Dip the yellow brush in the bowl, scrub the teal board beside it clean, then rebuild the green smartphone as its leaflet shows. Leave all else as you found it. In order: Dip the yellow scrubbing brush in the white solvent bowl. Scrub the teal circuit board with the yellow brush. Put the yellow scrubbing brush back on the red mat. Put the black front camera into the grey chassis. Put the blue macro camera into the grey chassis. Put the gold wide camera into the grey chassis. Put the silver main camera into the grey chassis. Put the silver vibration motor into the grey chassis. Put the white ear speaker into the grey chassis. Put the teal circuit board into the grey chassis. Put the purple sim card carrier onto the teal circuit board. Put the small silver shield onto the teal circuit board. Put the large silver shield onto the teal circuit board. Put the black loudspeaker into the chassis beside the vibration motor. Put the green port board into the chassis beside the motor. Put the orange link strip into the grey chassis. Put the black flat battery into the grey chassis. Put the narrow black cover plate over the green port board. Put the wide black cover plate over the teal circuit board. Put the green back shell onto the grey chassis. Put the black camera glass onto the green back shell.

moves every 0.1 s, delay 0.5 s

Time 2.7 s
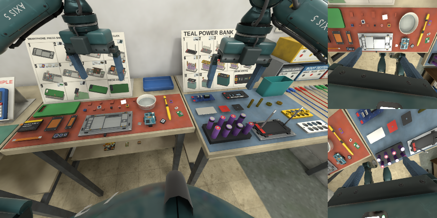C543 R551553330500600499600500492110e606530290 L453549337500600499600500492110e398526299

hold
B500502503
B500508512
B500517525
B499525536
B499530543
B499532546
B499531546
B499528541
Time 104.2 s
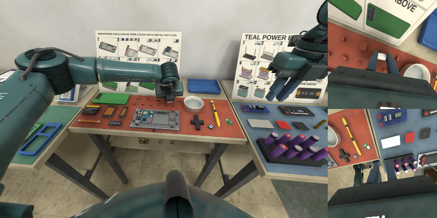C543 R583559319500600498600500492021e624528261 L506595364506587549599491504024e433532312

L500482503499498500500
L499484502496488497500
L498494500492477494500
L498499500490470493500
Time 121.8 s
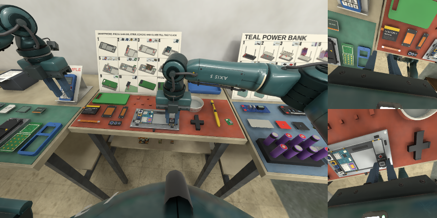C543 R506590324500600499600500491022e578536300 L410566335500600499600500491031e374532274

hold
R501501501
R501502501
hold
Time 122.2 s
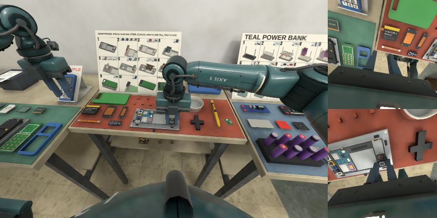C543 R506592324500600499600500492022e578536300 L410566335500600499600500491031e374532274

hold
R500501500
hold
hold
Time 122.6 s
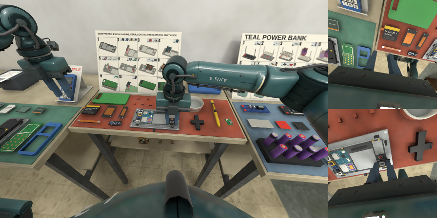C543 R506592324500600499600500492022e578536300 L410566335500600499600500491031e374532274

hold
hold
hold
R500501500500500500504
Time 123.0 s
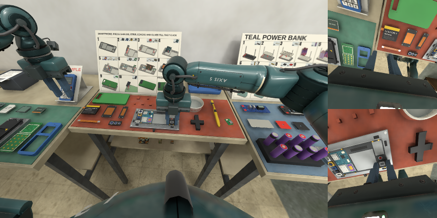C543 R506592324500600499600500492022e578537300 L410566335500600499600500491031e374532274

hold
hold
hold
hold
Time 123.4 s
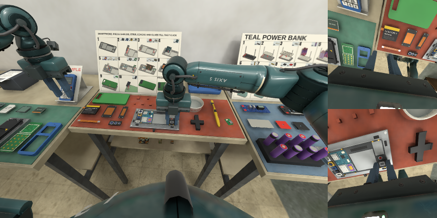C543 R506592324500600499600500492022e578537300 L410566335500600499600500491031e374532274

hold
R504489500
R510479501499499500503e510486496
R526481502500496500503 L500500499
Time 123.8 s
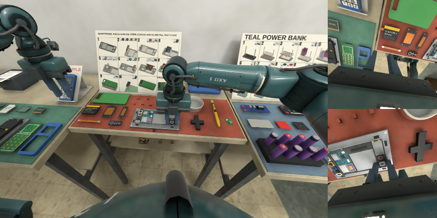C543 R506592324500600499600500492025e578537300 L410566335500600499600500491031e374532274

R542492503500493500495
R554498504500492500500
R556499504500491500500
R557500503500491500500
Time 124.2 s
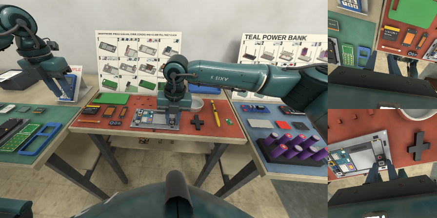C543 R508588324500600499600500492028e579534299 L410566335500600499600500491031e374532274

R556500503500491500500
R557500504500491500500
R557500504500491500500
R554501504499492499500
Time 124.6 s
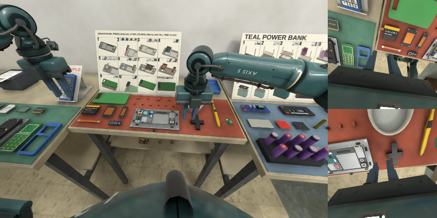C542 R530586330500600499600500505023e598533298 L412566337500600499600500493031e377532275

R548502503499493499500
R535507502500495499500
R521511501500497500500e508501490
R509509501
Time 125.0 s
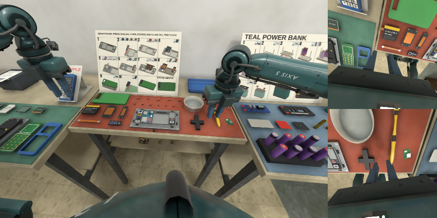C542 R554586332499600499598501518023e614535286 L412566337500600499600500493031e377532275

hold
hold
hold
hold
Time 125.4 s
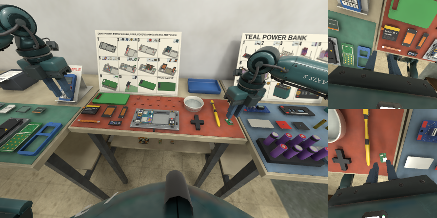C542 R569588333499600498597501526023e620536279 L412566337500600499600500493031e377532275

hold
hold
R499506500500505500495
R498513500500510500500
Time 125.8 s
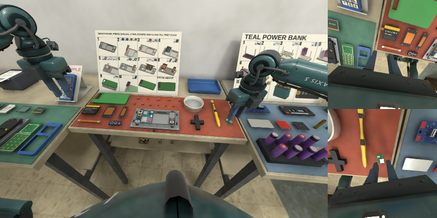C543 R567589328499600498597501524023e618536272 L410566335500600499600500491031e374532273

R499516500500508500500
R499513500
R500508500
R500503500500500500494
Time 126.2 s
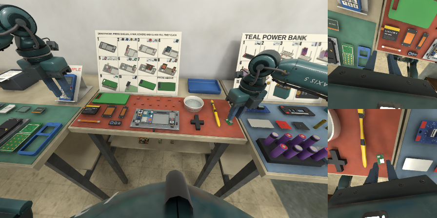C543 R567590328499600498598501522019e618536272 L410566335500600499600500491031e374532273

hold
hold
R500500500500500500497
hold
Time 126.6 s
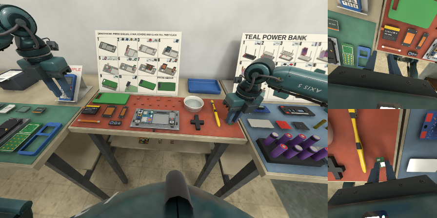C543 R567595328499600498599501515018e617539273 L410566335500600499600500491031e374532273

hold
hold
hold
R500488500500500500496
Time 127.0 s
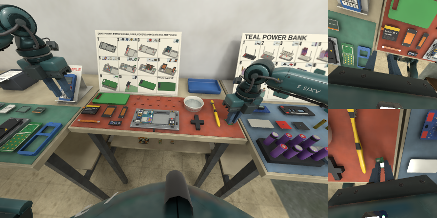C543 R567596328499600498599501515012e617539273 L410566335500600499600500491031e374532273

R497478500500501500508
R485476502500502500500
R471484503500503500500
R458491505500504500500
